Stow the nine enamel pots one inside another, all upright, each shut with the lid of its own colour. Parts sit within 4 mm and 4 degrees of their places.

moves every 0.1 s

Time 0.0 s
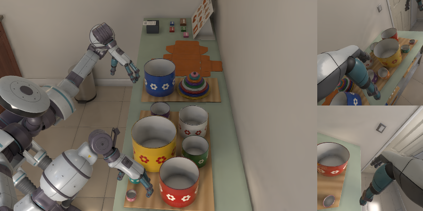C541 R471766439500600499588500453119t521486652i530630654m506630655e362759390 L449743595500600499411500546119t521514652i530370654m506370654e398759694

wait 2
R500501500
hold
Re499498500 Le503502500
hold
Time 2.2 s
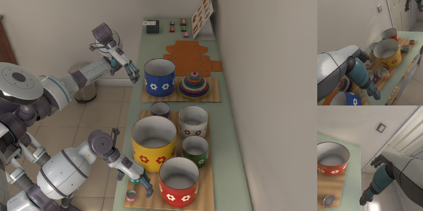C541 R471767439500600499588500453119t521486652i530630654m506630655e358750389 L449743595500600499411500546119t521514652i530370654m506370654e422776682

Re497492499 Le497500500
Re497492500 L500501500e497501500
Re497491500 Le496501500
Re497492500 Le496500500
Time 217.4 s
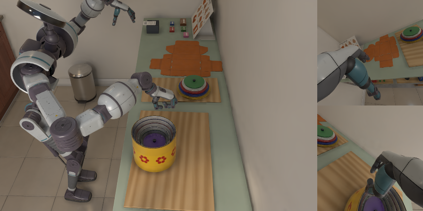C541 R506780570501600500599499510011t524536633i526580635m509554593e400734479 L434748766500600500406500467119t521514652i530370654m506370654e337773798

R523510552500495499500e542505530
R523511551500496499500e541506532
R524509551500496499500e539505533
R524511551500495500500e538506536
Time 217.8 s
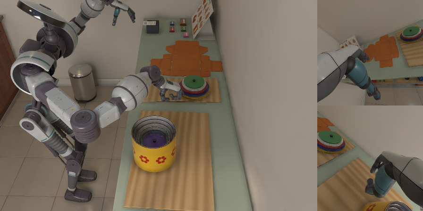C541 R514784589501600499599499516011t524536633i526580635m509554593e418736492 L434748766500600500406500467119t521514652i530370654m506370654e337773798

R524510552501495500500e536506537
R524510552501496499500e534506539
R523513551500496499500e532507540
R523511551500496499500e530506542
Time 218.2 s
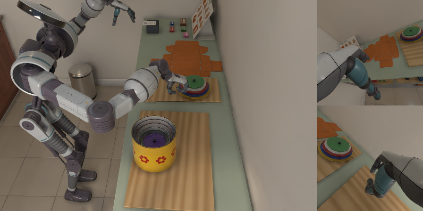C541 R525789613501600499597500523011t524536633i526580635m509554593e432738509 L434748766500600500406500467119t521514652i530370654m506370654e337773798

R523511551500496499500e528506543
R524510551501495499500e527506544
R524510551501495499500e525506546
R524511551500496499500e523507548
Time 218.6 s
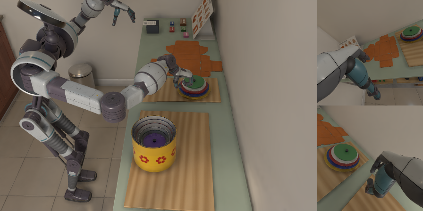C541 R533793631500600500596500528011t524536633i526580635m509554593e443740527 L434748766500600500406500467119t521514652i530370654m506370654e337773798

R524510552500496499500e521506551
R524512551500496499500e518507551
R524511551501496499500e516506552
R524512550501496499500e513507553
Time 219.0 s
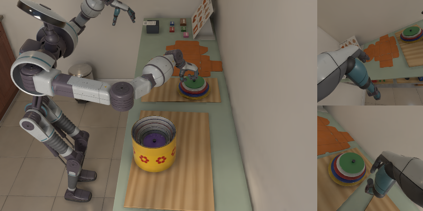C541 R544798656500600500594500535011t524536633i526580635m509554593e451742549 L434748766500600500406500467119t521514652i530370654m506370654e337773798

R523514548500496499500e510508554
R521514544500496499500e507507552
R519514539500496499500e505507548
R517514533e502508543
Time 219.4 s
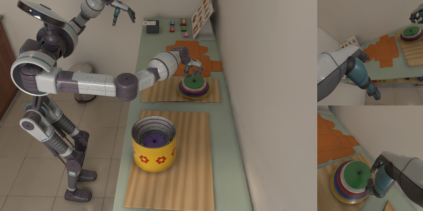C541 R552802672499600500592501540011t524536633i526580635m509554593e455745572 L434748766500600500406500467119t521514652i530370654m506370654e337773798

R514515529501498498500e501508538
R512515523501498498500
R510516518500498499500
R507517512
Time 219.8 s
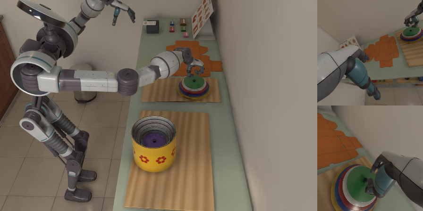C541 R556809682500600500591500542011t524536633i526580635m509554593e454748587 L434748766500600500406500467119t521514652i530370654m506370654e337773798

R504515508
R502510502
R501504500
hold
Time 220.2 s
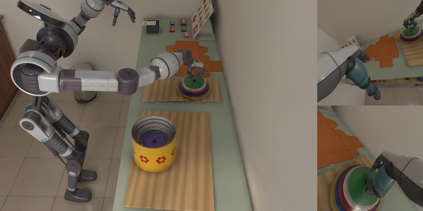C541 R558813684500600500590500543011t524536633i526580635m509554593e454750591 L434748766500600500406500467119t521514652i530370654m506370654e337773798

hold
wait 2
R498506497
R497512495500499500500
R497516494
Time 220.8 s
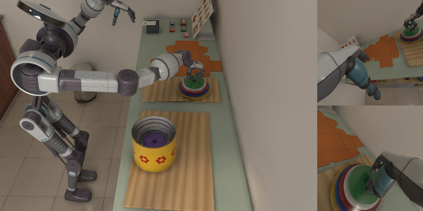C541 R557814684500600500590500543011t524536633i526580635m509554593e454752589 L434748766500600500406500467119t521514652i530370654m506370654e337773798

R498514496
R498512498
R499509500
R500505500
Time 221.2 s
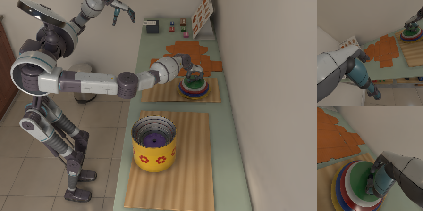C541 R556820682500600500590500543011t524536633i526580635m509554593e453755588 L434748766500600500406500467119t521514652i530370654m506370654e337773798

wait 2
R500502500
Rt500501500i500499501
Rt500504500i500496501
hold
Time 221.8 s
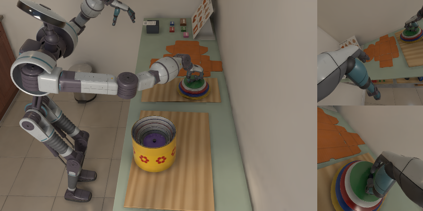C541 R556820682500600500590500543010t524537633i526579635m509554593e453755588 L434748766500600500406500467119t521514652i530370654m506370654e337773798

Rt500499500i500496501
Ri500496501
Ri500496501
Ri500496501
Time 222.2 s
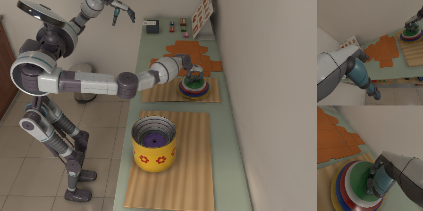C541 R556820682501600500590499543008t524536633i527573635m509554593e453755588 L434748766500600500406500467119t521514652i530370654m506370654e337773798

Rt500501500i500500501
Rt501506498i501497498m500500498
Rt501510496i501493496m500499496
Rt501513495i502490495
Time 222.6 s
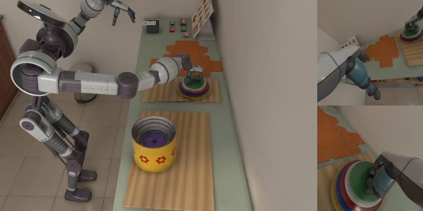C541 R556820682500600500590500543004t524538632i527572634m509554590e453755588 L434748766500600500406500467119t521514652i530370654m506370654e337773798

R500497500m500500496
R500492500t501512496i502489496m500500496
R500485500i502489495m500500496
R500481500m500500496e502487498
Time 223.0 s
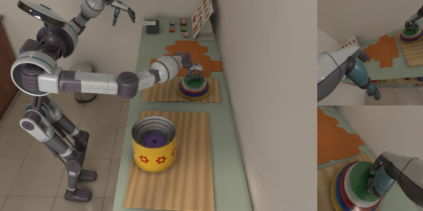C541 R556817682500600500590500543003t523539633i528571635m509554585e453754588 L434748766500600500406500467119t521514652i530370654m506370654e337773798

R500480500t502512495m500500496e502487498
R500484500e502490499
R500491500m500500496
hold
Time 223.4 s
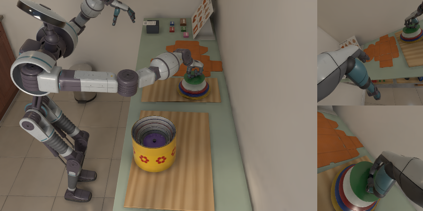C541 R556811682500600500590500543003t523539633i528571635m509554582e454750587 L434748766500600500406500467119t521514652i530370654m506370654e337773798

hold
Rm500502499
R499499500
R498493497
R497485492500501500500
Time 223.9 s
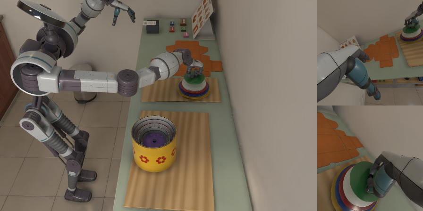C541 R556810682500600500590500543004t523539633i528571635m509556579e454749586 L434748766500600500406500467119t521514652i530370654m506370654e337773798

R493480484
R488479475500502501500
R484479464500503501500e499488452
R481479457500504500500e497488445
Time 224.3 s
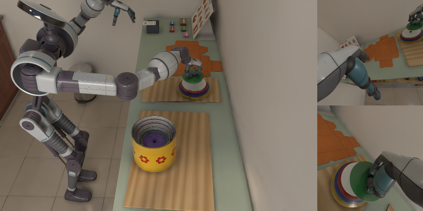C541 R552802673501600500591500541004t523539633i528571635m509556579e455745572 L434748766500600500406500467119t521514652i530370654m506370654e337773798

R478482452500504501500e493490442
R477484450500504501500e490492443
R477485450500504501500e487492444
R476488450500504501500e485494447
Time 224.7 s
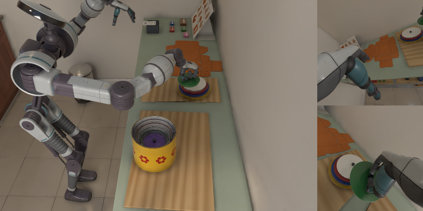C541 R544796655502600500593498536004t523539633i528571635m509556579e451742548 L434748766500600500406500467119t521514652i530370654m506370654e337773798

R476489450500505502500e483494449
R477488449500505502500e481493451
R477490449500504501500e479494452
R477489449500504501500t503512495m500500499e476494453
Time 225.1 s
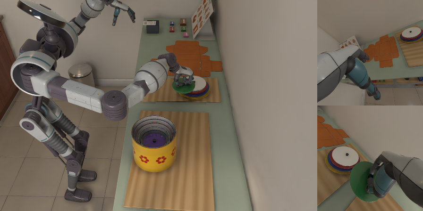C541 R533791632501600500596498529004t523539633i528571635m509556579e443740527 L434748766500600500406500467119t521514652i530370654m506370654e337773798

R476489449500504501500e475494455
R476488449500505501500e473494456
R476489449500505501500e471494458
R477488449500504501500e469493459
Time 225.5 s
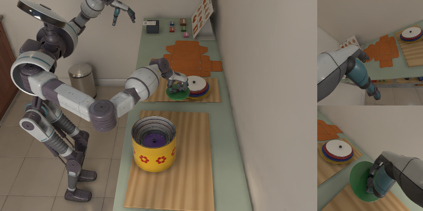C541 R524787611502600501597498522004t524539633i528571635m509556578e432738508 L434748766500600500406500467119t521514652i530370654m506370654e337773798

R477488449500504501500e468493461
R477490449500504501500e467495463
R477489449500505501500e465494465
R477489449499505501500e463494466
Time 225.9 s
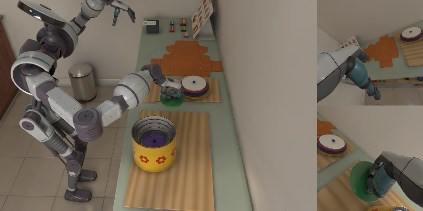C541 R514782590502600501599498517004t524539633i528571635m509556578e418735492 L434748766500600500406500467119t521514652i530370654m506370654e337774798

R476489449499504501500e461494468
R476489449500504501500e459495469
R477489449500505501500e459494471
R477491449500505501500e458496473
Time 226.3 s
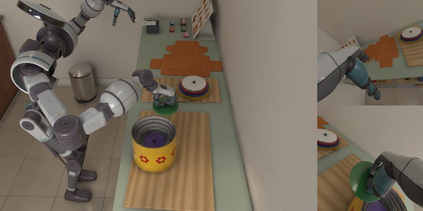C541 R506778572502600501599498511004t524539633i528571635m509556578e401733479 L434748766500600500406500467119t521514652i530370654m506370654e337773798

R478492451500504501500e457497475
R479494453500504500500e457498478
R480499458500504501500e462499482
R483501463500503501500e466499485
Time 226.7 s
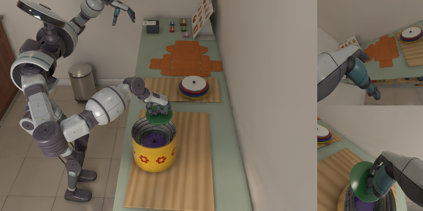C541 R496776550502600501600498504004t524539633i528571635m509556578e384732470 L434748766500600500406500467119t521514652i530370654m506370654e337773798

R486505469500503501500
R488507473
R490511479499502500500
R493514484
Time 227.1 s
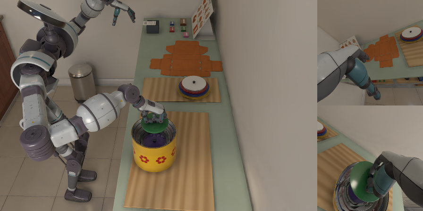C541 R491779538501600501600499501004t524539633i528571635m509556578e373733466 L434748766500600500406500467119t521514652i530370654m506370654e337773798

R496523491500501500500
R498531495
R499537499
R500538499
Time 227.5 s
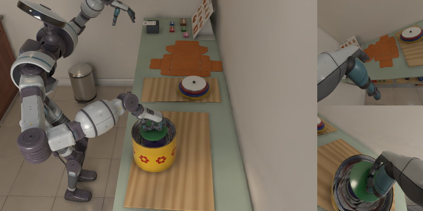C541 R490788536501600501600499500004t524539633i528571635m509556578e371736465 L434748766500600500406500467119t521514652i530370654m506370654e337773798

R500532500e500505500
R500521500
R500509501
R499504500
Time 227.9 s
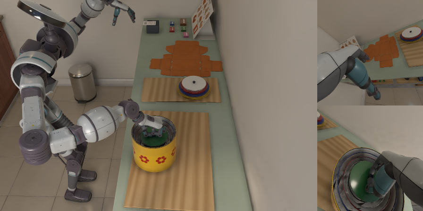C541 R490800536501600501600499500004t524539633i528571635m509556578e371738465 L434748766500600500406500467119t521514652i530370654m506370654e337773798

hold
hold
R500499500
Rt504513495
hold
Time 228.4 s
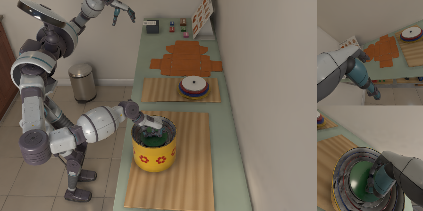C541 R490800536501600501600499500004t524539633i528571635m509556578e371738465 L434748766500600500406500467119t521514652i530370654m506370654e337773798

hold
R500501500499500500500
R500503499498500500500
R500506499
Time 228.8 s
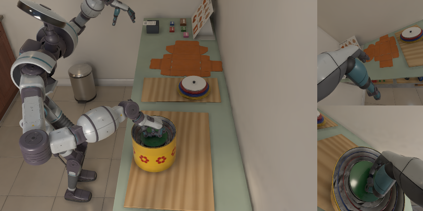C541 R490801536501600500600499500004t526539633i528571635m509556578e371738465 L434748766500600500406500467119t521514652i530370654m506370654e337773798

R500507500499500500500
R500507500
R500507500
R500507500
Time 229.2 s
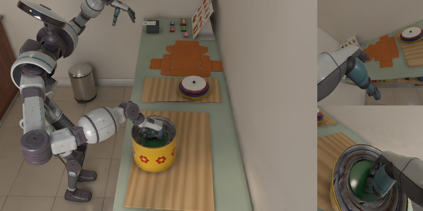C541 R490804535501600498600499500004t526539633i528571635m509556578e371739465 L434748766500600500406500467119t521514652i530370654m506370654e337773798

R500507500
hold
hold
hold
